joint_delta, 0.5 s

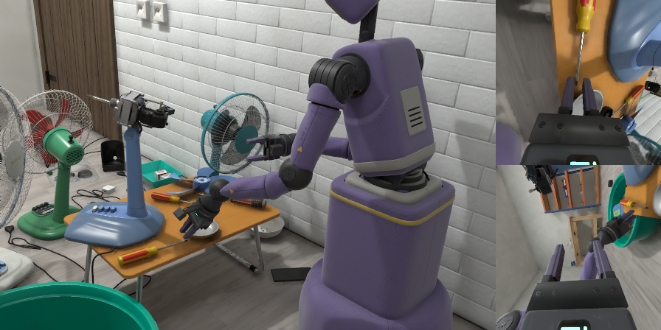R joints 23 -8 -23 84 84 -49 -2, 397 141 523, 30 95 0, -1 0 -100, 45. L joints 21 19 13 68 9 -39 72, 411 375 329, 49 29 -82, 87 -16 46, 13. Torso joints 17. Camera -560 1122 1053, 65 -66 -39, -70 -71 3

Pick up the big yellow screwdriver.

R500500500500501499499500 L682527445137568685411500
